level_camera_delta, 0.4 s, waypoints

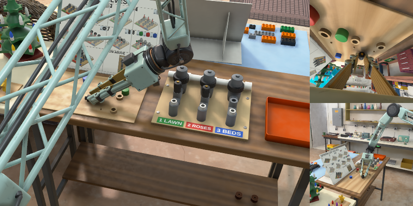R -181 826 1045, -79 61 5, -7 0 -100, 24. Base. Camera 1662, 2 63 77, 100 -3 0

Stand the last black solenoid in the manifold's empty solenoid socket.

R546460495530478496496 B500500500
